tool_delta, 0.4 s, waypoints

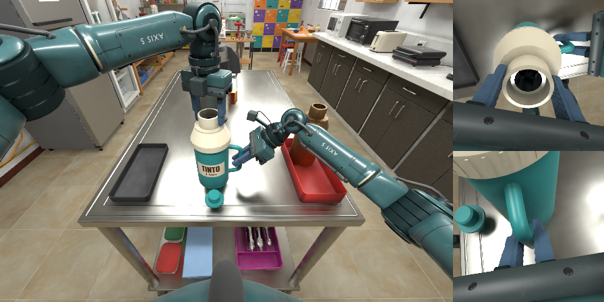R 32 398 426, -71 70 4, 4 -1 100, 14. L -45 247 429, 1 100 0, 91 -1 -42, 58. Base. Head 0 40. Camera 1383, 0 65 76, 100 0 0

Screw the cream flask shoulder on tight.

R498501500500500502493 L500498501501499604489 B500500500 E500499
